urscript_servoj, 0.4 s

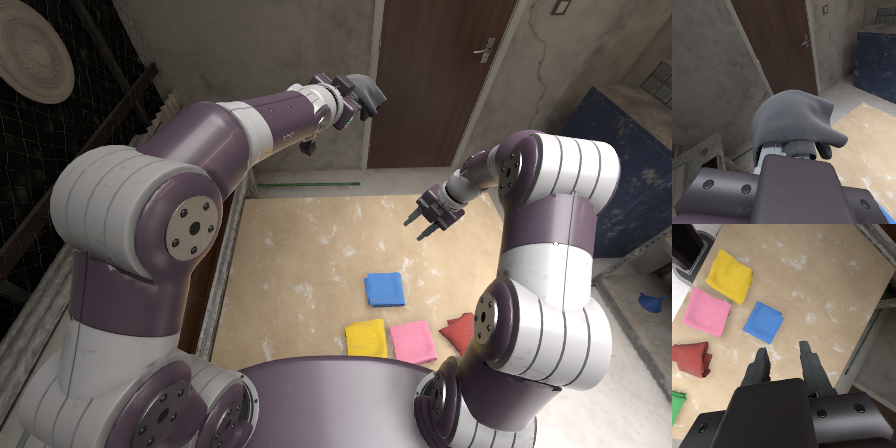R joints 15 20 30 86 29 50 -169, 471 -210 1201, 6 37 -93, 71 63 30, 40. L joints -21 -2 35 78 158 1 173, 606 -28 1486, 87 -35 -34, -48 -75 -45, 10. Torso joints 930. Base. Head 0 52. Camera 17 -1 1799, 62 0 -79, 0 -100 0
servoj([0.2557, 0.3414, 0.5239, 1.5096, 0.5137, 0.8741, -2.9467]) # right
rq_move(148) # right
servoj([-0.3750, -0.0279, 0.6022, 1.3588, 2.7524, 0.0192, 3.0273]) # left
rq_move(227) # left
set_torso([0.930])
set_base([0.000, 0.000, 0.0000])
set_head([-0.0008, 0.9060])

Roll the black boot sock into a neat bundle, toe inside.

servoj([0.2554, 0.3401, 0.5239, 1.5111, 0.5138, 0.8735, -2.9467]) # right
servoj([-0.3320, 0.1571, 0.8733, 1.3953, 2.7814, 0.4757, 2.9564]) # left
rq_move(240) # left
